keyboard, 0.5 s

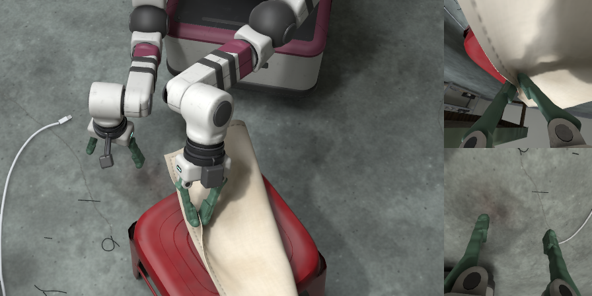R -252 1158 620, -8 100 -3, -96 -7 27, 100. L -54 970 392, -11 82 -56, 88 34 33, 1. Camera 1297, -1 88 48, 100 1 0

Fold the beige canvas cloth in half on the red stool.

L> a9 f12 s4 k1 j3 z28
